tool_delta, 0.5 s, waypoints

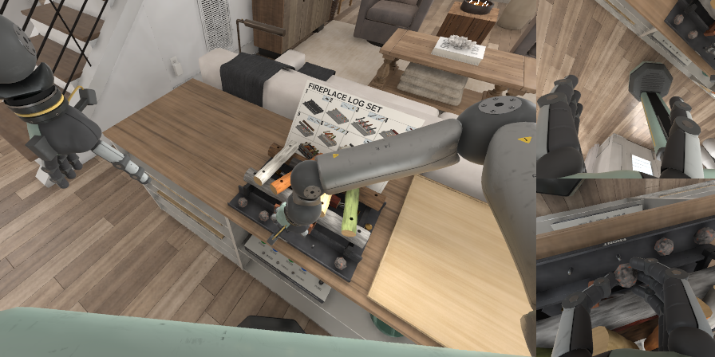R 65 652 321, -5 95 31, -76 -23 61, 27, tips 0 -20 144, 23 15 145, 0 24 147, -23 16 145. L -314 350 274, 0 100 0, 100 0 -8, 126, tips 0 76 145, 23 -74 147, 0 -74 147, -23 -74 147. Base. Camera 732, 0 80 60, 100 0 0

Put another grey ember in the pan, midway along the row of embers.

R504495520500500500485t500508497i500500500m500487496 L500500500500500500500 B500500500
